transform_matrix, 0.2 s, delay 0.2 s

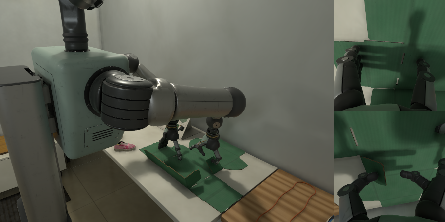R 626 -43 47, 9 13 -99, -1 99 13, 45, tips 0 -33 129, 23 102 129, 0 30 131, -23 102 129. L 550 160 17, 0 1 -100, 1 -100 -1, 126, tips 0 75 145, 23 -74 147, 0 -74 147, -23 -74 147. Base. Camera -161 -653 702, 59 71 -38, 78 -63 2
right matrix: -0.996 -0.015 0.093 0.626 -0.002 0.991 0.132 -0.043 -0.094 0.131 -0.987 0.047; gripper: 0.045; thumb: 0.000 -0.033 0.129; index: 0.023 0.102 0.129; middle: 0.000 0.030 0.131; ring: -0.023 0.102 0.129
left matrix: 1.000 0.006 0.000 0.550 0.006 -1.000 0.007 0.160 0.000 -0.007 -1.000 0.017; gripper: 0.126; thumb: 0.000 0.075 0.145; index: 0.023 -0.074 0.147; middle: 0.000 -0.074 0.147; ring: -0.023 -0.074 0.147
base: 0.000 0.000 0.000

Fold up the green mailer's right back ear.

right matrix: -0.995 -0.015 0.094 0.628 -0.003 0.991 0.132 -0.033 -0.095 0.132 -0.987 0.031; gripper: 0.044; thumb: 0.000 -0.032 0.129
left matrix: 1.000 0.008 -0.006 0.548 0.008 -1.000 0.021 0.162 -0.005 -0.021 -1.000 0.006; gripper: 0.117; thumb: 0.000 0.070 0.148; index: 0.023 -0.071 0.148; middle: 0.000 -0.070 0.148; ring: -0.023 -0.071 0.148
